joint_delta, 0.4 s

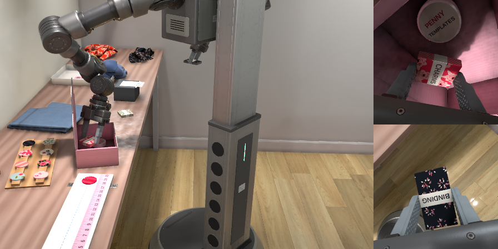R joints 42 67 -69 112 -49 -34 107, 463 -400 152, 40 7 -91, 16 -99 0, 49. L joints 60 54 -126 116 -67 -48 79, 225 473 56, -7 40 -91, -99 -16 0, 58. Torso joints 915. Base. Camera -1086 1394 809, 61 -69 -40, -74 -67 2

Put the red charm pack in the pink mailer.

R500500500500500500500499 L448488523433565493428497 B500500500
